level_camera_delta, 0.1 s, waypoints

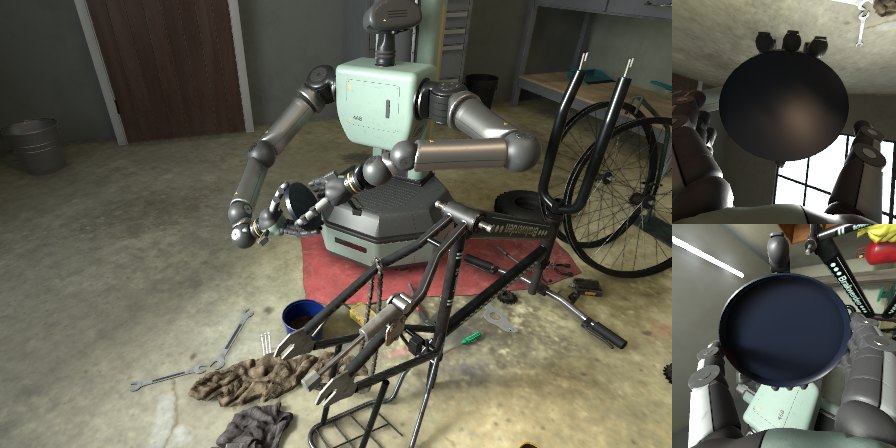R -107 580 1023, 81 -54 -21, 54 84 -8, 126, tips 0 -79 143, 23 77 145, 0 79 144, -23 76 145. L -92 572 1020, -82 54 21, -22 5 -97, 126, tips 0 90 136, 23 -88 137, 0 -89 137, -23 -88 138. Camera 1002, -1 53 85, 100 2 0

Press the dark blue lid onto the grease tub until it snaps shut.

R499501500501501500500t500517506i500493503m500481506r500496502 L498501500t500500500i500500500m500501500r500500500
